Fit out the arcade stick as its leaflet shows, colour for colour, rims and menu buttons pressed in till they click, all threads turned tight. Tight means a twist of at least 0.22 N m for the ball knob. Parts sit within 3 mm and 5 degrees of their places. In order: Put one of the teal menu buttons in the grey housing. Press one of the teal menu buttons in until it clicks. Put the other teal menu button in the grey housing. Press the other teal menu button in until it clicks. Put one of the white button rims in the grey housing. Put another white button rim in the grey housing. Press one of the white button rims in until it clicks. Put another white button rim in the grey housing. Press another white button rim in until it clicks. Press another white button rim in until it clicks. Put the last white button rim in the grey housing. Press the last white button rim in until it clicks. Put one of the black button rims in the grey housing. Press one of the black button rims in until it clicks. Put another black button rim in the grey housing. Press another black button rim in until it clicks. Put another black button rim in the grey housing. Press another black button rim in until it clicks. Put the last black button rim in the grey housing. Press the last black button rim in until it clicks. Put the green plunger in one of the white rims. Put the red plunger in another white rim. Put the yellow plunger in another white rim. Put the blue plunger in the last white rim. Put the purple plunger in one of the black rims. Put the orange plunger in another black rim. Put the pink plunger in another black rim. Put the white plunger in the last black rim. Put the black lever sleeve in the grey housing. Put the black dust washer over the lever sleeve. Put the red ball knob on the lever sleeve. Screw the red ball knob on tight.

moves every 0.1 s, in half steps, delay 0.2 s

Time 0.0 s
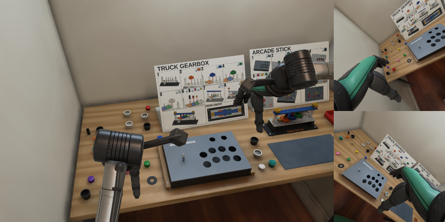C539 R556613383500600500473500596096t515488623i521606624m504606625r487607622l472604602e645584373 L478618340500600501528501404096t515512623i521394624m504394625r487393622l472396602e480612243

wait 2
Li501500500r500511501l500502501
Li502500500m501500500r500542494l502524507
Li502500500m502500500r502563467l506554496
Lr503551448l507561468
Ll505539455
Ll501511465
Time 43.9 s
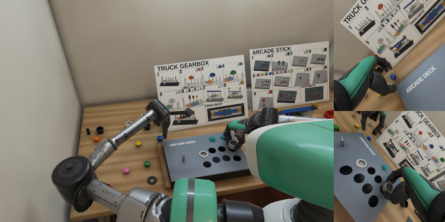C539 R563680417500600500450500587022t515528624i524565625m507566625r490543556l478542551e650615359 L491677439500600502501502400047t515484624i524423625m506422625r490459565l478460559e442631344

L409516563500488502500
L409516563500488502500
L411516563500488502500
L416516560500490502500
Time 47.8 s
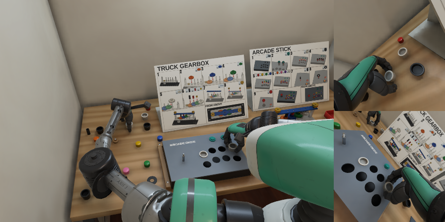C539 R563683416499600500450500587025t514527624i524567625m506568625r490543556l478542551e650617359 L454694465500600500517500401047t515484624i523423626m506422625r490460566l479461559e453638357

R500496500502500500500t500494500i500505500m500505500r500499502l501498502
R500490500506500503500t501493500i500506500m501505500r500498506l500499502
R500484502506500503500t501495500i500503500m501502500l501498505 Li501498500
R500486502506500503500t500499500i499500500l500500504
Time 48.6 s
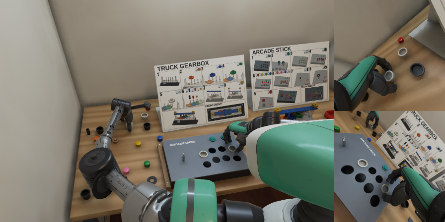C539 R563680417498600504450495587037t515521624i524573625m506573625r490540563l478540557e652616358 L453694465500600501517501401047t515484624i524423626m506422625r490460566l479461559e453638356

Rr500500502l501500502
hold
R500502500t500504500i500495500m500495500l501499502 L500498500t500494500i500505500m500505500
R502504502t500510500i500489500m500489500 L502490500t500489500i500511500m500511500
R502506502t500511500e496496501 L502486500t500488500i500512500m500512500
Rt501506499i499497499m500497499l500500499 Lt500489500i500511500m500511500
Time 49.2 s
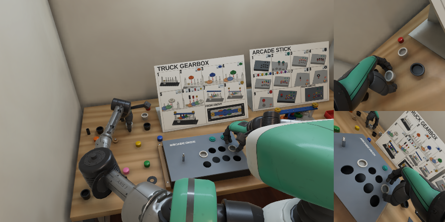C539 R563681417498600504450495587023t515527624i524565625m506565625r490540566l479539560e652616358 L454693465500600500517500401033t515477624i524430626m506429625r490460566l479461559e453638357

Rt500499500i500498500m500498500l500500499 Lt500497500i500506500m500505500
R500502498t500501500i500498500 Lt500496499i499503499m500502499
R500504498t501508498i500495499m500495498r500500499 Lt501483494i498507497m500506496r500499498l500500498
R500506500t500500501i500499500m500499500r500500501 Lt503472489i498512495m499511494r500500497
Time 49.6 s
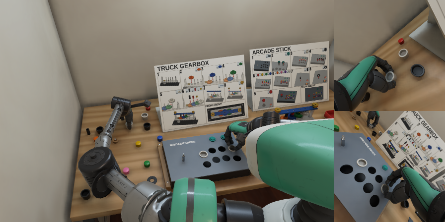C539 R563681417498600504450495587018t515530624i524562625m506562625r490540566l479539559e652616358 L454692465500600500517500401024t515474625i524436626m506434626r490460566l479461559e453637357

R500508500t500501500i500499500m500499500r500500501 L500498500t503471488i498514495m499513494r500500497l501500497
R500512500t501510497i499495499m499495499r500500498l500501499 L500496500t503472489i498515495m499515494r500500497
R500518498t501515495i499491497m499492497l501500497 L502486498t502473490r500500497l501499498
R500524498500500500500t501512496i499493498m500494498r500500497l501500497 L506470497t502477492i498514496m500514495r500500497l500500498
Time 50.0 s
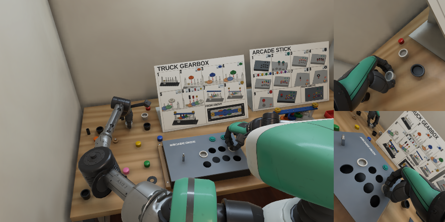C539 R563682417497600504450495587006t516538622i524560625m506557624r490540565l478539558e651616358 L454691465500600500517500401020t516470623i524436625m505434624r490460562l479461556e453637357

R502524496t499491503i500502501m501506502r500500502l500500502 L520460488500502500500t501482494i498510497m501511496r500500497l500500498
Rr500500502l500500502 L539460477500508500500l500500498
R505518495i500504502m501510505 L543470477500508500500r500499497l500499498
Ri500503501m501510505r500500501l500500501 L524486489t502478493i498511497m499512496l500499498
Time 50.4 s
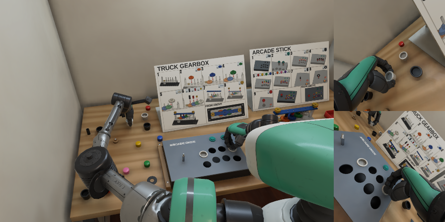C539 R562683417497600506450494586004t515538623i523560625m506555622r490540565l479539559e652617358 L459684462500600501514501401021t515471624i524436625m506434625r490460559l479460553e450635354

Rt500493502i500503501m501511505 Lt502475491i498513496m499513495
Rt500492503m501512506 L500502502t501481494i499510497m500510496r500499499l500499499
Rt500491503m501513506 Ll500499499
Rt500490503i501503501m501514507 Lr499499499
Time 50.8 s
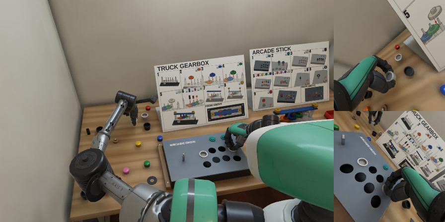C539 R562683417497600505450494586005t515538623i523561625m506556622r490540566l478539560e652617358 L461683461500600500513500401021t515471624i524436625m506434625r490459557l478459552e449635353

Rt500488503m501515507 Lr499499499
Rt500487503m501516507 L499502504
Rt500486503m501518507
Rt500485502m501519507
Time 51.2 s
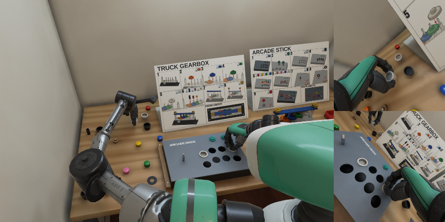C539 R562683417497600505450494586007t515538624i524563626m506556623r490540566l478539560e651617358 L461683461500600500513500401021t515471624i524436625m506434625r490458556l478458551e449635353

Rt500484502i500499499m501520507
R500500502500500500500t500483502i499498499m501521507
Rt500483503m501522508
Rt500485503m501514505
Ri500499500m500491497
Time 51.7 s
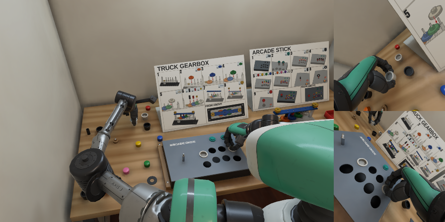C539 R562682418497600506450493587018t515533624i524562625m507571629r490540566l478539560e651617358 L461683461500600500513500401021t515471624i524436625m506434625r490458556l478458551e449635353

Rm499485495
R505514493m499487496
R507526489496500499500
R508532485t500488502m500498499
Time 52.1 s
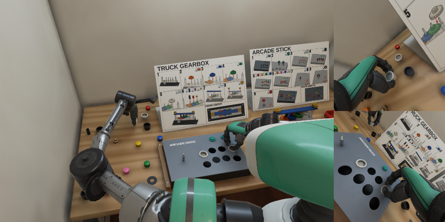C539 R562682418497600506450493586016t515532624i524561625m506563626r490540566l478539560e651617358 L461683461500600500513500401021t515471624i524436625m506434625r490458556l478458551e449635353

R507532489496500498500
hold
Rt500482504m500497499
R505526491t500480504
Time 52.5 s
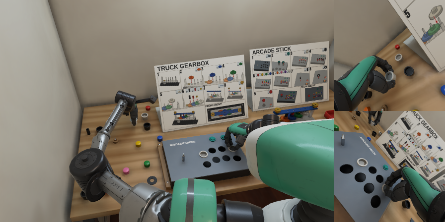C539 R563683417497600505450494587010t515537623i524561625m506563626r490540566l478539560e652617358 L461683461500600500513500401021t515471624i524436625m506434625r490458556l478458551e449635353

Rm500497499
Rt500478503
R505518491t501472503i500506500m500502499 L506490497t502484496i498508498m499509497r500499499
R507502491t501464501i500513500m500508499 L517472490500504500500t501487496i498507498m499508497
R516488498496504498500t501454499i501520499m500516499 L539458479500508500500t501488497i498506498m500507498
R535480509496514498500t501452498i500513500m500513500 L570456461500514500500t501490497i499505498m500506498
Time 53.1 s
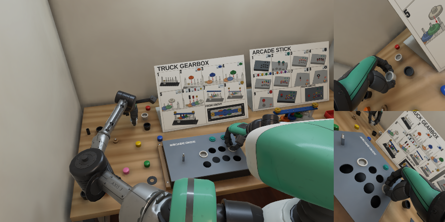C539 R563683417497600505450495587012t515537623i524564625m506564625r490540566l478539560e652617358 L461682461500600500513500401021t516472624i524436625m506434625r490457556l478458551e449634352

R557484527498522500500t500477498i500505500 L589464447500516500500t501491498m500505498
R577490548498524500500t499512500 L600476442500516500500t501489498m500506498
R589504560496526499500t499522501 L602486443498516500500t501488497
R593514564496528498500t499517501i500499500 L602492443498516500500t501487497i499506499m500506498
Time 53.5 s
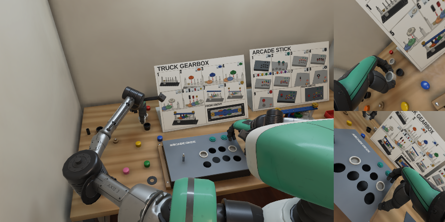C539 R571679421498600503460497592069t516494623i524579625m506578625r490540566l478539560e655615355 L476674452500600501503501400022t516472624i524436625m506435625r490457556l478458551e445632348

R582522555496528498500t500509500 L602492443498518498500
R560530538498522498500 L604490441498518498500e503496506
R536532521498514498500 L604488441498518500500t500488497e508496513
R515528510500508500500 L602490441498518500500
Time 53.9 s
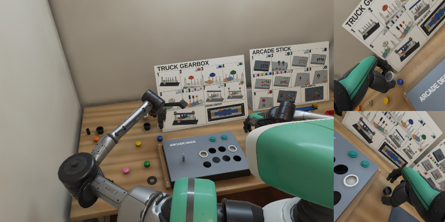C539 R590684433500600500480500598048t515515624i524578625m506578625r490540566l478539560e658618354 L500672439500600501490501401022t516472624i524436625m506434625r490457556l478458551e445632347

R503518504 L602490443498518498500
R500512500 L602492443498516498500
L602494443498516500500
L602502443498516500500
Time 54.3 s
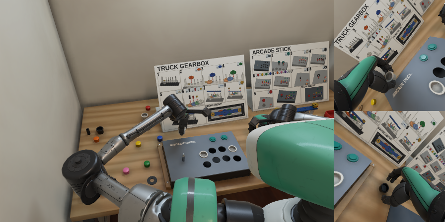C539 R592688435500600499483501599047t515516624i524578625m506578625r490540566l478539560e657620354 L521670427500600501478501402022t515472624i524436625m506434625r490457556l478458551e448633351

L591516449500516500500e530512532
L568534460500514500500t500491497i499505498m500505498
L540540475498510500500t500492498i499504498
L518534488t500493498i499503499m500504498
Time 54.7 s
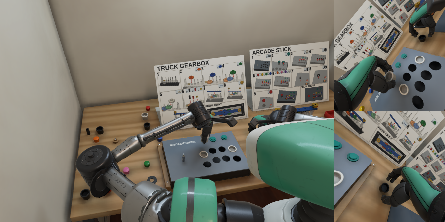C539 R592688435500600499483500599047t515516624i524578625m506578625r490540566l478539560e657620354 L539673417499600501467500405022t515472624i524436625m506434625r490457556l478458551e454636358

L504520497m500504499
L500510500
hold
hold
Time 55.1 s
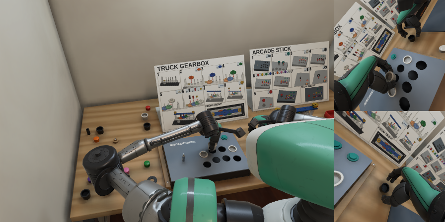C539 R592688435500600500483500599047t515516624i524578625m506578625r490540566l478539560e657620354 L542678415500600500466499406023t515473624i524436625m506434625r490457556l478458551e455638358

hold
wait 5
L501498496
hold
L500498498
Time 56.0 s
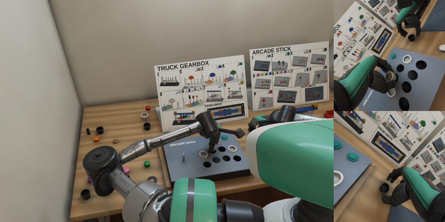C539 R592688435500600500483500599047t515516624i524578625m506578625r490540566l478539560e657620354 L542678415500600499466499406023t515473624i524436625m506434625r490457556l478458551e455638358

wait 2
L502500498
L506502497
L506506497
L504508497
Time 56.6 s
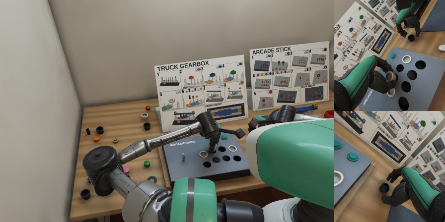C539 R592688435500600500483500599047t515516624i524578625m506578625r490540566l478539560e657620354 L542678415500600499466499406023t515473624i524436625m506434625r490457556l478458551e455638358

L502506500
L500506502
hold
L498504502
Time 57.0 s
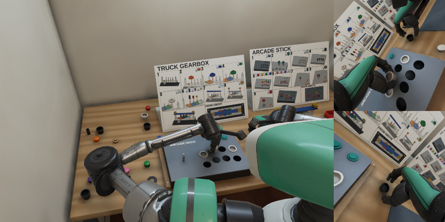C539 R592688435500600500483500599047t515516624i524578625m506578625r490540566l478539560e657620354 L543680415500600499466499406023t515473624i524436625m506434625r490457556l478458551e456639359

L498506500
L500508500
hold
hold
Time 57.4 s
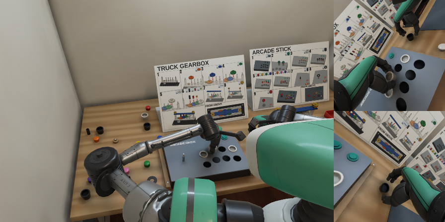C539 R592688435500600500483500599047t515516624i524578625m506578625r490540566l478539560e657620354 L543681415500600500466500406023t515472624i524435625m506434625r490457556l478458551e455639358

L500500498
hold
hold
Lt500496499i500502499m500503499
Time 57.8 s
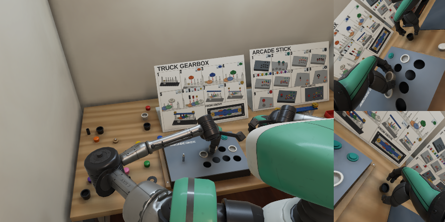C539 R592688435500600499483500599047t515516624i524578625m506578625r490540566l478539560e657620354 L543681415500600500466499406023t515472624i524435625m506434625r490457556l478458551e456640358

L500502498t501500500i500501500m500501500
Lt500501500i500499500m500499500
Lt500502500i500498500m500498500
Lt500502500i500497500m500498500
L500498500502500500500t500503500i500497500m500497500
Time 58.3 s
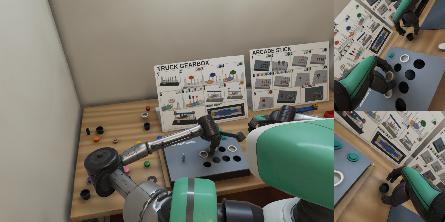C539 R592688435500600500483500599047t515516624i524578625m506578625r490540566l478539560e657620354 L543681415500600500466499406026t515474624i524434625m506432625r490457556l478458551e456640358

L498494500504500499500i500496500m500496500
L496488499506500497500t500502500i500496500m500496500r500501501l500501501
L496486499506500497500m500498500r500501502
L498486500506500497500t500501500r500502506l501503503
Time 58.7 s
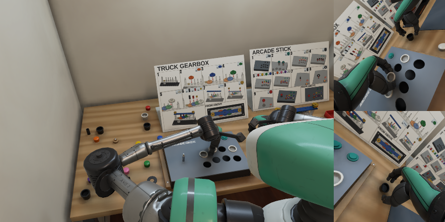C539 R592688435500600499483500599047t515516624i524578625m506578625r490540566l478539560e657620354 L542680415501600502466502406033t515477624i524430625m506428625r490457556l478459551e455639357

Lt500501500i500499500r500501504l501501505
L500496500l501501504
Lm501500500r500500502
Lt500501501l500500502
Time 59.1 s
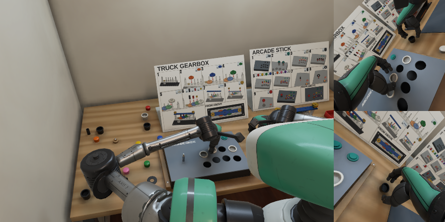C539 R592688435500600500483500599047t515516624i524578625m506578625r490540566l478539560e657620354 L542679415502600505466505406035t515478624i524428625m506428625r490459561l479461556e454639357

Lt500498501i500503500m500503500r500501505l500500504
L500500500t500492500i500508500m500509500
L500502502t501497500i500503500m500503500r500500503
Lt501490498i499504499m500504499r500499500l500500499
L500502500t500499500i500502500m500503500r500499500l501500500
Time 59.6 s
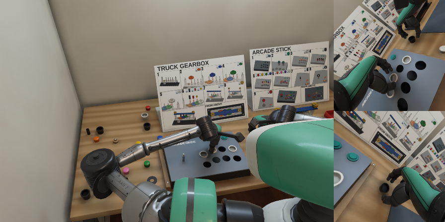C539 R592688435500600500483500599047t515516624i524578625m506578625r490540566l478539560e657620354 L542679415502600505466505406025t515473624i524433625m506434625r490460566l478461560e454639357

L500502498t500497500i500504500m500505500
L500502498t500498501m500504501r500500501
L498504500t500498500i500501500m500502500
L498504500t501486496i499507498m500507497r500500498l500500498
